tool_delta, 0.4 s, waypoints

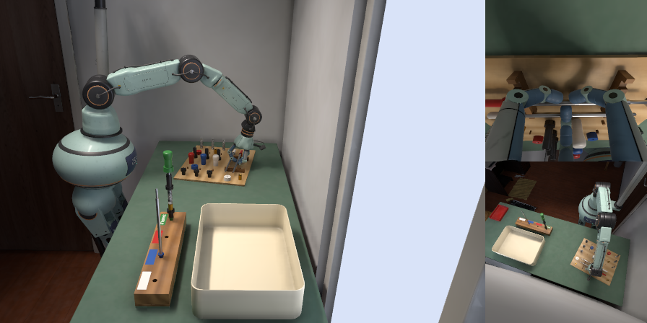R 3 754 1661, -24 97 3, -61 -13 -78, 12, tips 0 -14 133, 12 7 133, -13 8 133. Base. Camera 776, 1 41 91, 100 -3 0

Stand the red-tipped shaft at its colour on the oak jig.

R501500500500500500491t500508500i492496500m499500499 B500500500
